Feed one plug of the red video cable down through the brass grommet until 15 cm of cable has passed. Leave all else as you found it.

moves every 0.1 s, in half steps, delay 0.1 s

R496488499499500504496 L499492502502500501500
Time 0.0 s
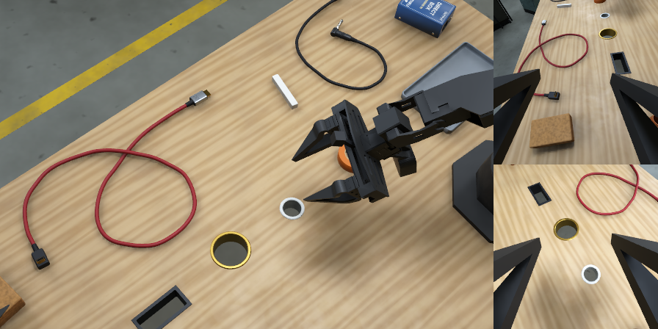C558 R523709377425565487484501599066 L418700331560545566564523427066

R481492507500500502500
R457496519500500500491
R429502537501502498500
R406506551499504496494
R391510559497504495500
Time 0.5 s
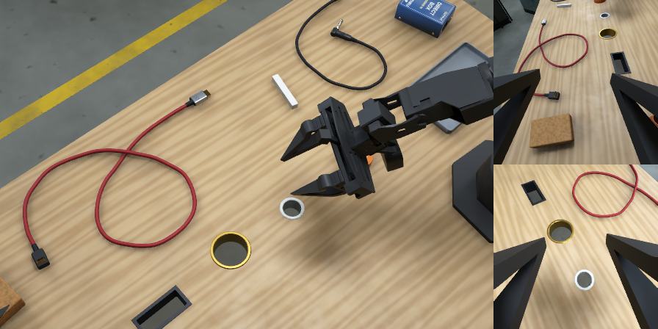C558 R517711380427567487482499598052 L418700331560545566564523427066

R380512563499504494494
R373512567498504492500
R370512566498504492493
R371512568500502492500
R371514570500500494496
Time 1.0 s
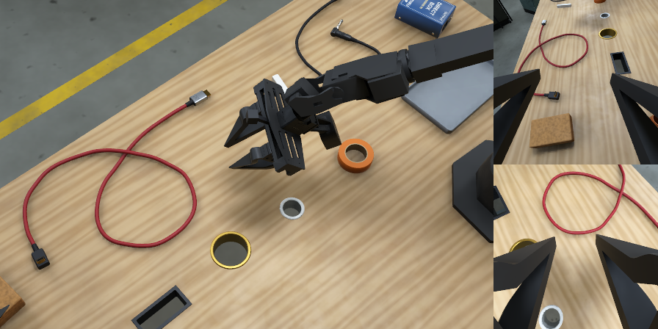C558 R494717393432573489484500599037 L418700331560545566564523427066

R374520571502500493500
R377528568503500495500
R384534564503500497500
R395536559502500500497
R408532554502500500500
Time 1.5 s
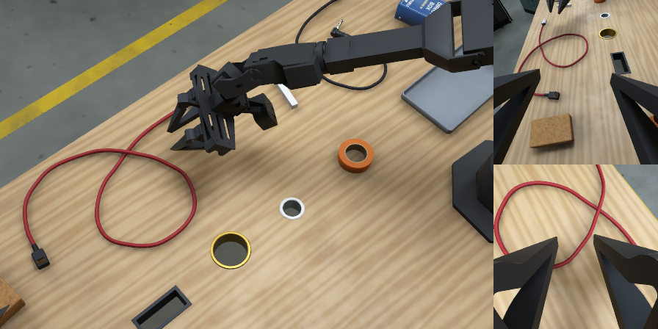C558 R470726406437577489484501599031 L418700331560545566564523427066

R423524546
R442510533
R464496520
hold
hold
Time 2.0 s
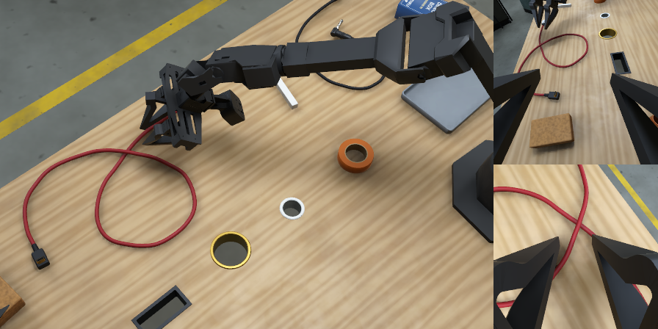C558 R459733413439578489484501599030 L418700331560545566564523427066

R488482503
R480498503497504503500
R471518499493506504497
R467536498488508503500
R466542496488508503497
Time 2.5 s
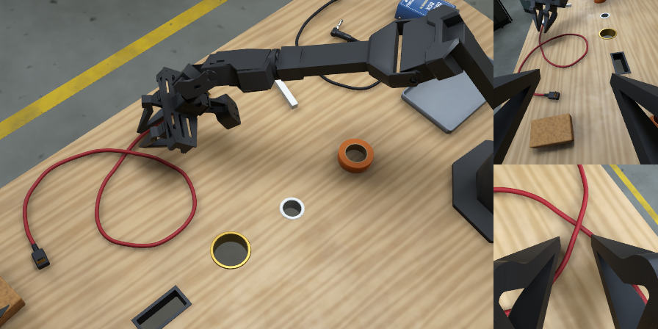C558 R457737412439579489486503599027 L418700331560545566564523427066

R470536497
R475524498495504505500
R481512499
R485502498500500506474
R487498499
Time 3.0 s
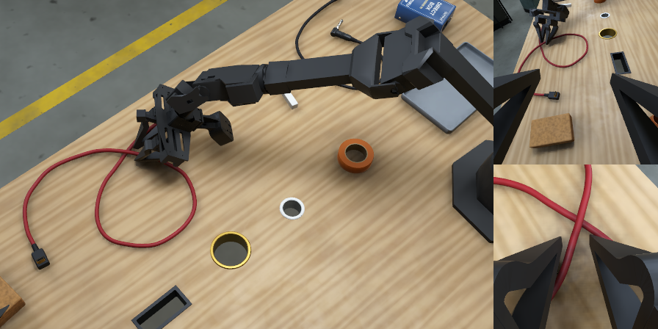C558 R454746413439579487489508599021 L418700331560545566564523427066

hold
hold
hold
hold
hold
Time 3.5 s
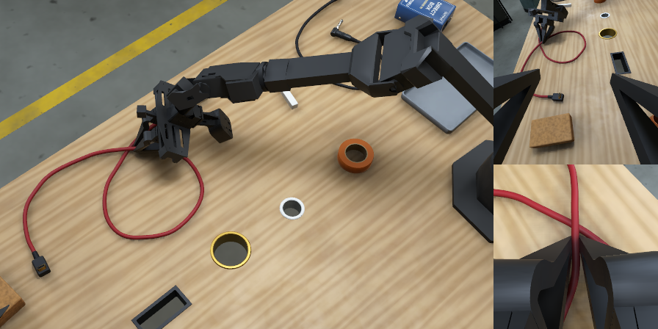C558 R454746414438578488490508599006 L418700331560545566564523427066

R497480472501496504500
R503462462501494504500
R507438453503492503500
R511412446503490503500
R513382445504488507500
R513356455505488511500
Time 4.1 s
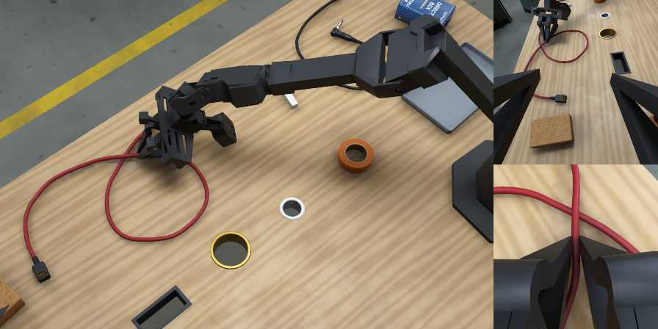C558 R456744409441579486488508599006 L418700331560545566564523427066

R522342464507488513500
R529338462507486513500
R538338453510484514500
R543338444510480514500
R547340441510478516500
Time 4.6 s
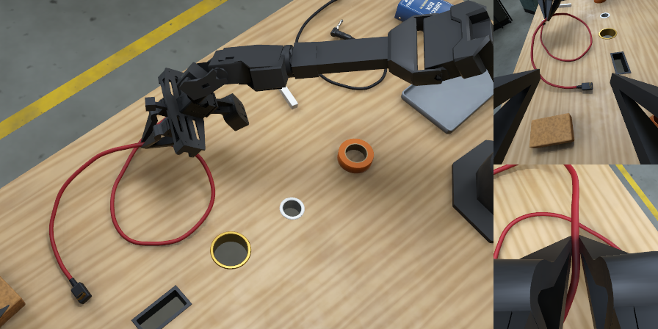C558 R462722401440578484479504598006 L418700331560545566564523427066

R550342444512476515500
R551346448512476515500
R553350449512476514500
R556356445512474514500
R561362439512474515500
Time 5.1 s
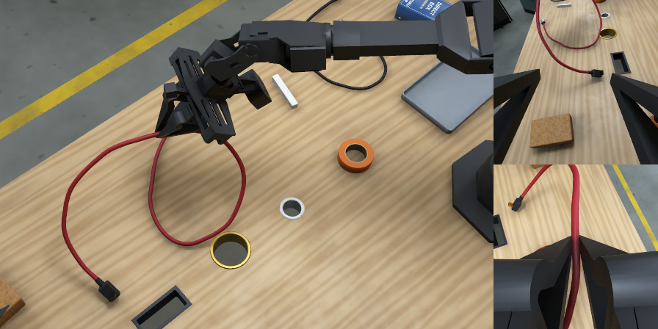C558 R471699391439576479463496593006 L418700331560545566564523427066

R565372432513472517500
R573388428512472515500
R573406430510472514500
R571420437510476514500
R563430449508480515500
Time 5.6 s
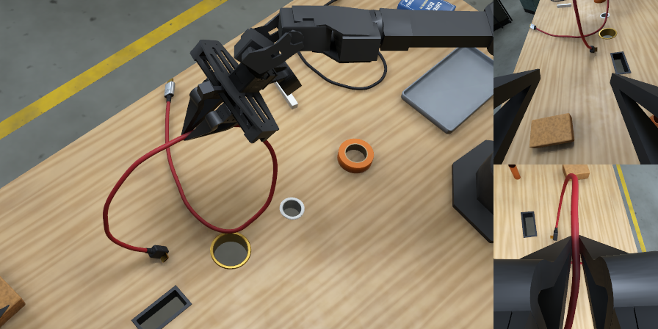C558 R483683378439575473447487584006 L418700331560545566564523427066

R557438457507484513500
R547444465507486511500
R536452472504488509500
R527458483
hold
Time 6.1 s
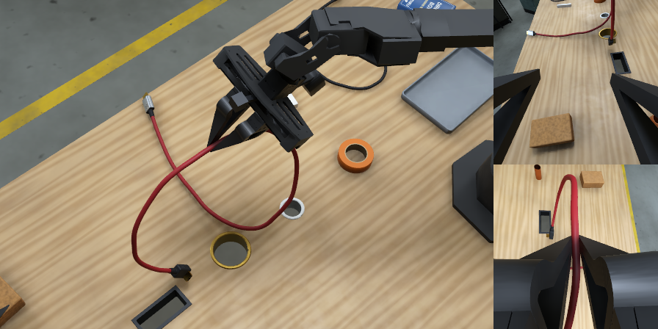C558 R492678370440574471439481577006 L418700331560545566564523427066

hold
hold
hold
hold
hold
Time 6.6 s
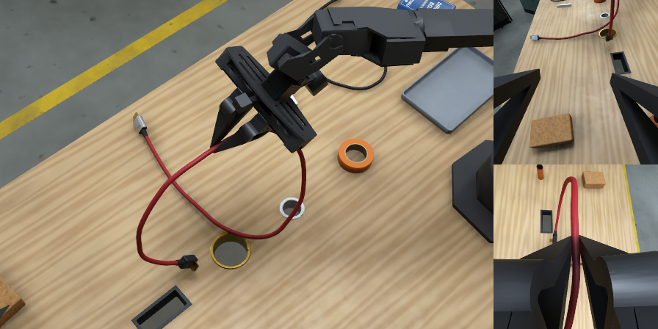C558 R492677370440574470439481577006 L418700331560545566564523427066

hold
hold
hold
hold
hold
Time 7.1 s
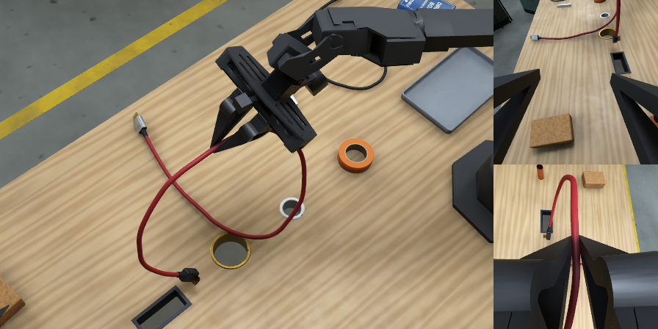C558 R492677370440574470438481576006 L418700331560545566564523427066

hold
hold
hold
hold
hold
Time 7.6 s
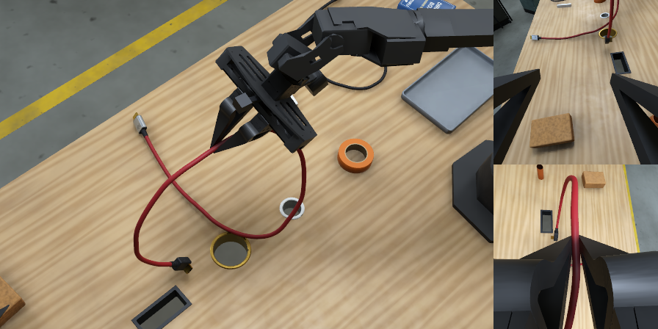C558 R492677370440574470438481576006 L418700331560545566564523427066

hold
hold
hold
hold
hold
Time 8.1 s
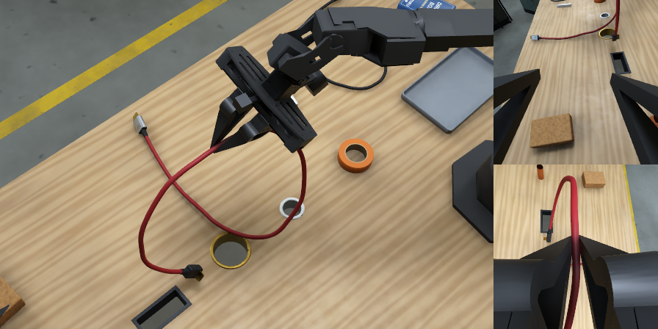C558 R492677370440574470438481576006 L418700331560545566564523427066

hold
hold
hold
hold
hold
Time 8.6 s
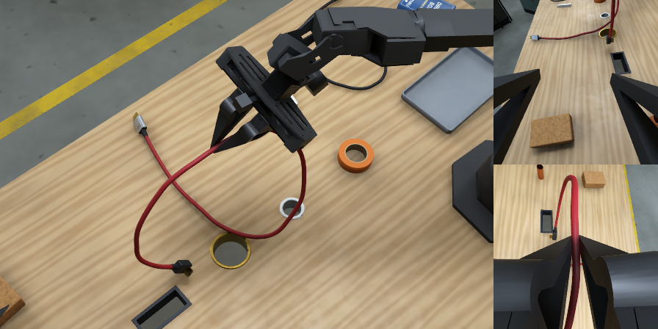C558 R492677370440574470438481576006 L418700331560545566564523427066

hold
hold
hold
hold
hold
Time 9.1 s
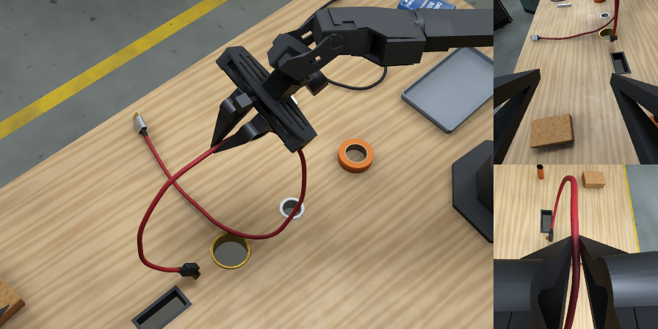C558 R492677370440574470438481576006 L418700331560545566564523427066

hold
hold
hold
hold
hold
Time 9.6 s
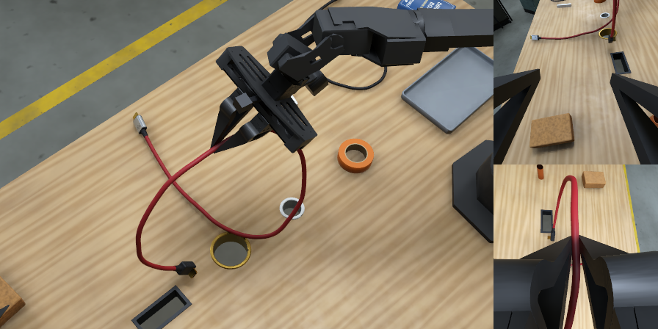C558 R492677370440574470438481576006 L418700331560545566564523427066

hold
hold
hold
hold
hold
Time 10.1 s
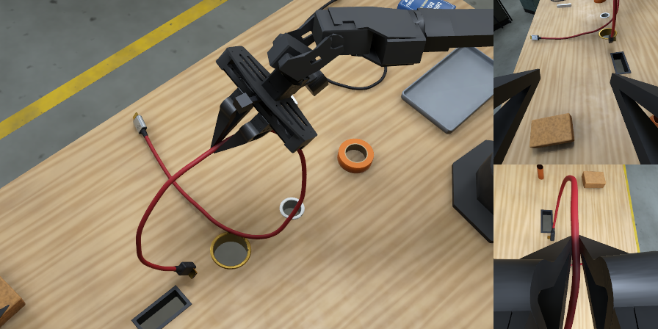C558 R492677370440574470438481576006 L418700331560545566564523427066

hold
hold
hold
hold
hold
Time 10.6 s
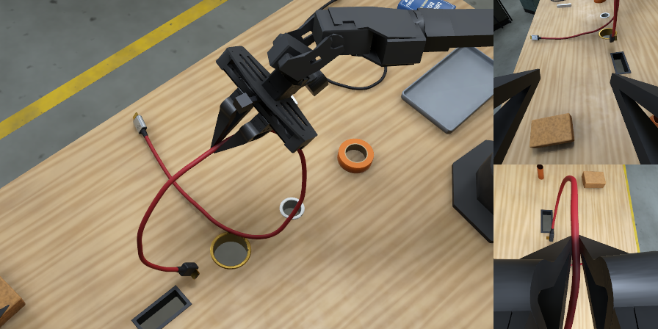C558 R493677370440574470438481576006 L418700331560545566564523427066

hold
hold
hold
hold
hold
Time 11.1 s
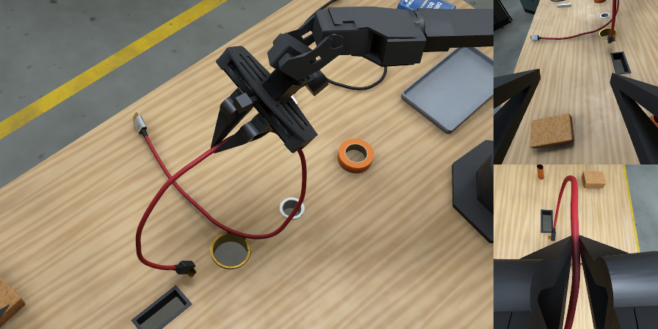C558 R493677370440574470438481576006 L418700331560545566564523427066

hold
hold
hold
hold
hold
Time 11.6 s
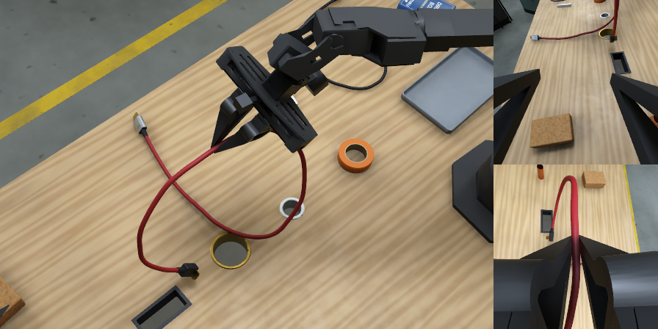C558 R493677370440574470438481576006 L418700331560545566564523427066

hold
hold
hold
hold
R518468508
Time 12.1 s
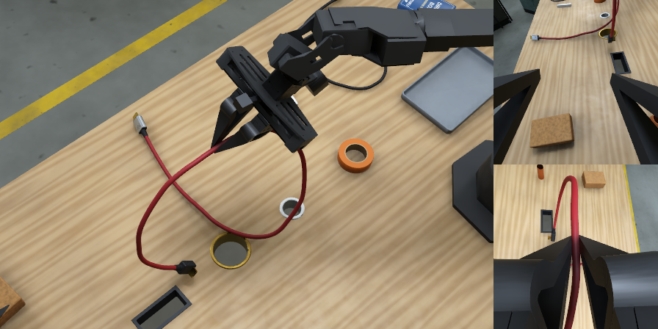C558 R493677370440574470438481576006 L418700331560545566564523427066

R530470519500500506500
R541470533499500504500
R548470544
R548474544
R545480540
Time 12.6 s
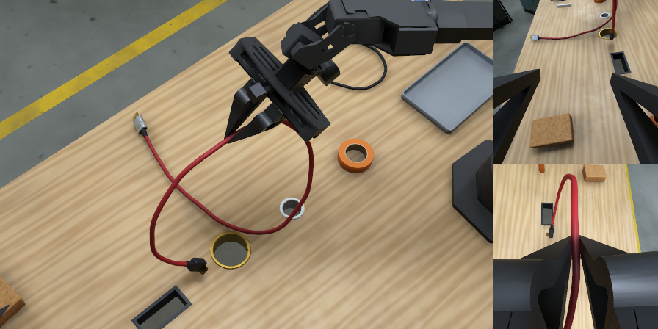C558 R498678374441575470438481576006 L418700331560545566564523427066

R539484531
R535490526
R532496521
R532504519
R535514518
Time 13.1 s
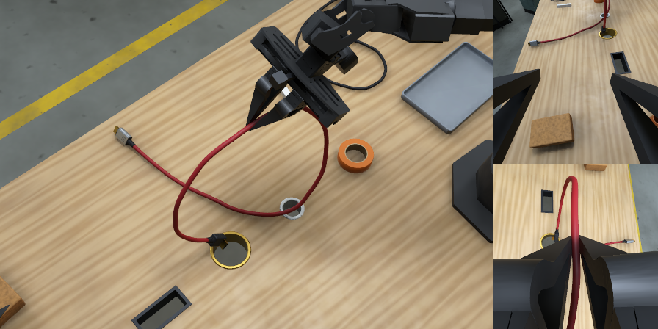C558 R504681380442575470438482576006 L418700331560545566564523427066

R542522518498502507500
R544530520
R544538518
R545552515
R546568509
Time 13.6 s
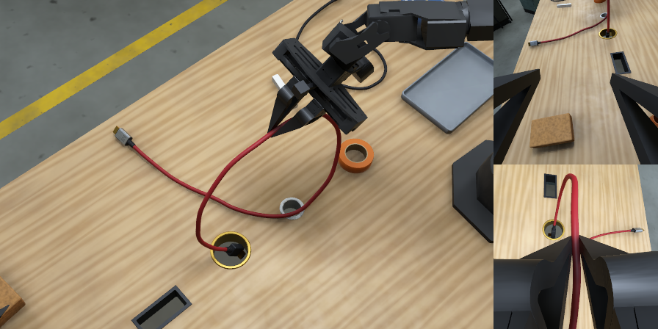C558 R512691384441575470437482576006 L418700331560545566564523427066

R537584501
R523598492
R509608487
R499618482
R495624479
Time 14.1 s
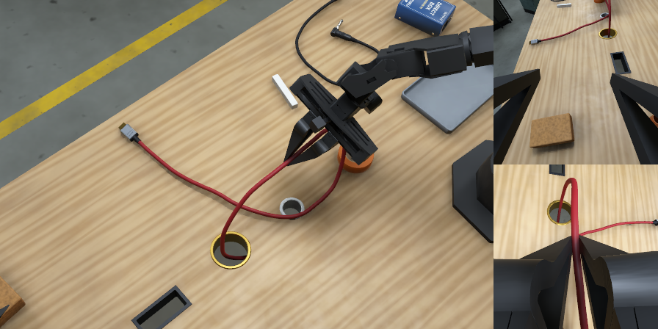C558 R518711384440574470437480575006 L418700331560545566564523427066

R494622483496504499500
R499614496492504492500
R505602511488506485500
R508582525484508479500
R510564532484508477500
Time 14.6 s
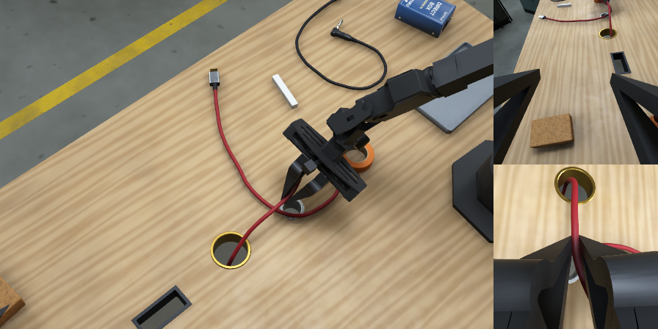C558 R518735382443576468436484575006 L418700331560545566564523427066

R509544529487504481500
R502526524490502486500
R496508516494500493500
hold
hold
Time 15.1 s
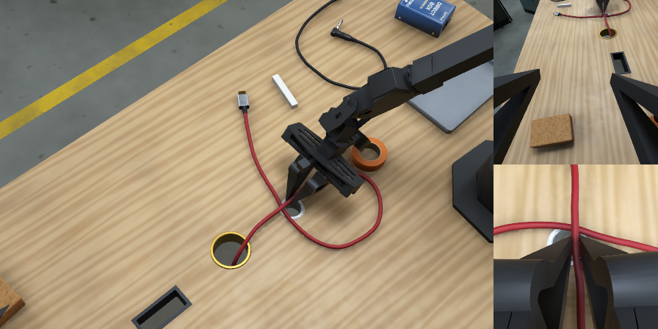C558 R521744387453580463437498577006 L418700331560545566564523427066

hold
hold
hold
hold
hold
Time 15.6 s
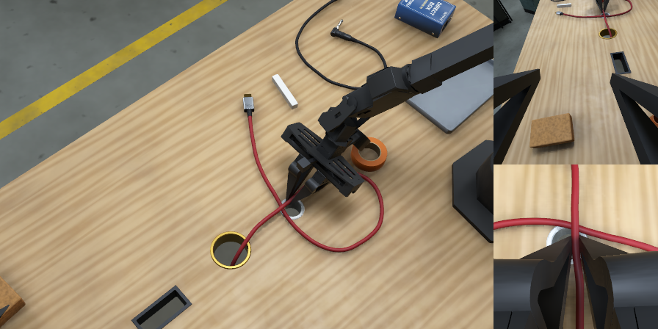C558 R521744387453580463436499577006 L418700331560545566564523427066

hold
hold
hold
hold
hold
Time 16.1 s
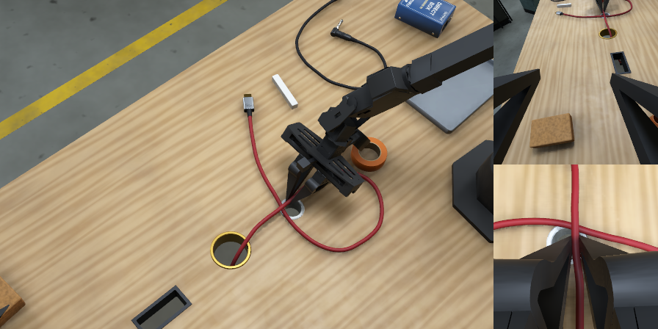C558 R521744387453580463436499577006 L418700331560545566564523427066

hold
hold
hold
hold
hold
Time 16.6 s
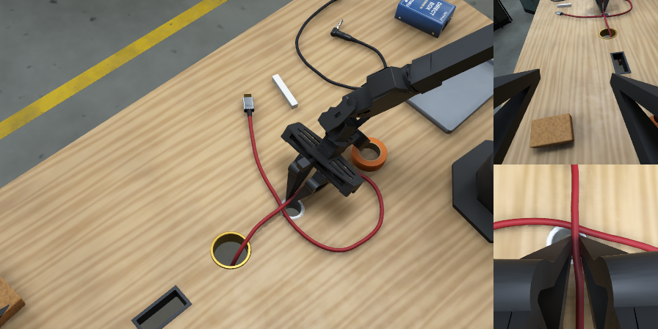C558 R521744387453580463436499577006 L418700331560545566564523427066

R491492504500502502520
hold
hold
hold
hold
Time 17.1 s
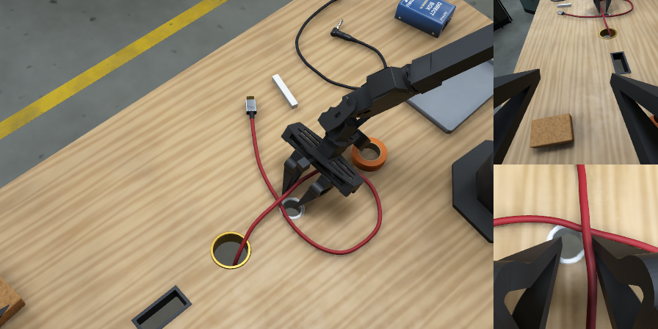C558 R521744387453580463437499577026 L418700331560545566564523427066

R493476506
R500456508499500504505
R512424515
R526396522498498509503
R551386528499498511500
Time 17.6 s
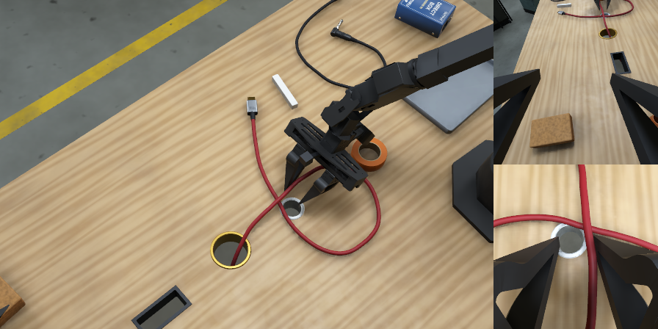C558 R522739388454580462437501578032 L418700331560545566564523427066

R574390533499498511500
R587396534498500509500
R586398532498500509500
R577408528498500507500
R567424522498498507503
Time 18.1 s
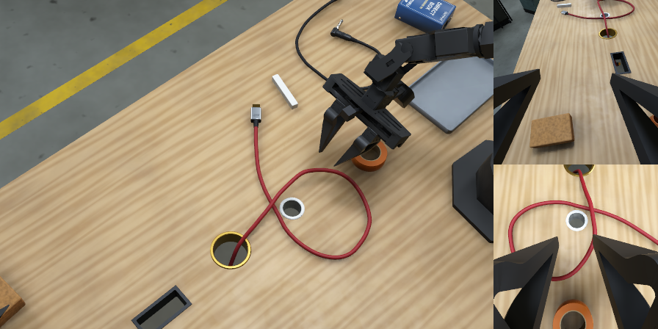C558 R537719395450577460437499578032 L418700331560545566564523427066

R549446514
R529468507
hold
hold
hold
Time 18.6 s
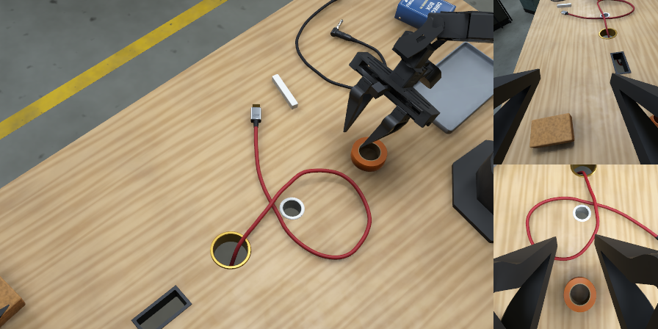C558 R544711397449576459437499577035 L418700331560545566564523427066

hold
hold
hold
hold
hold
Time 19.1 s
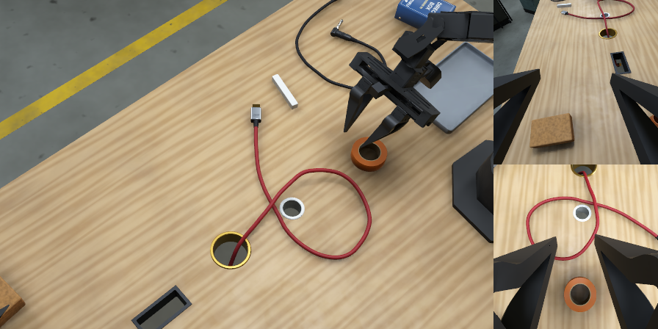C558 R544712397449576459436499577035 L418700331560545566564523427066

hold
hold
hold
hold
hold
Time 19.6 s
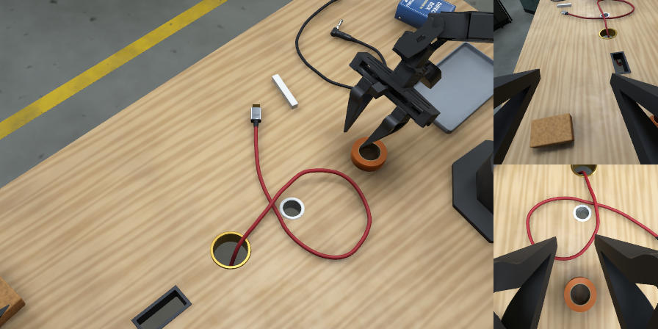C558 R544712397449576459436499577035 L418700331560545566564523427066

hold
hold
hold
hold
hold
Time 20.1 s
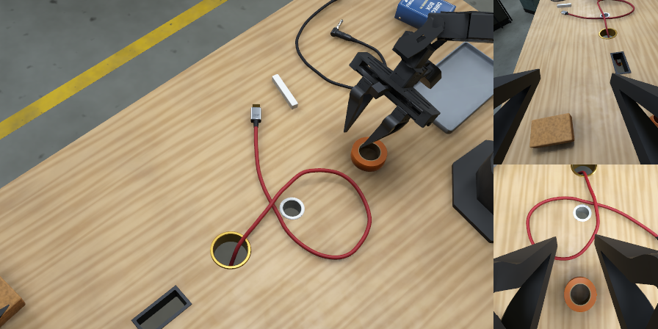C558 R544712397449576459436499577035 L418700331560545566564523427066

hold
hold
hold
hold
hold
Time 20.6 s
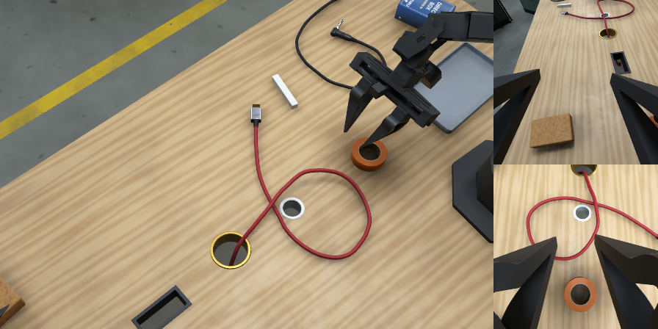C558 R544712397449576459436499577035 L418700331560545566564523427066

done
